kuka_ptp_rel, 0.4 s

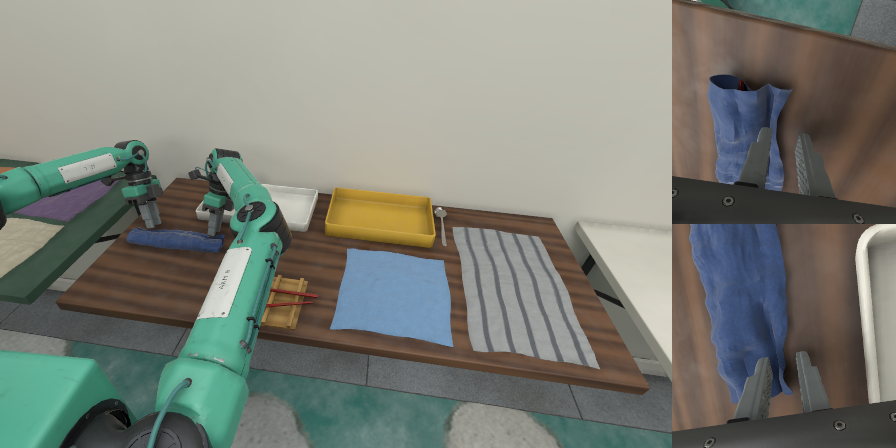R joints 95 4 -107 39 -54 91 -54, 732 -26 29, -30 22 -93, 95 -4 -31, 24. L joints 95 16 -108 41 -57 96 -68, 744 167 27, -31 -20 -93, 95 -6 -31, 24. Torso joints 472. Base. Camera -41 -431 698, 78 4 -62, 8 -100 4

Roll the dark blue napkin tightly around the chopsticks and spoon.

R: PTP_REL {A1 5.23, A2 5.11, A3 -1.23, A4 12.57, A5 -1.17, A6 -7.98, A7 5.13}
R: GRIP(63.9)
L: PTP_REL {A1 4.37, A2 5.70, A3 0.94, A4 12.12, A5 -1.82, A6 -6.73, A7 5.00}
L: GRIP(63.6)
SET_torso({t1 -1.1})
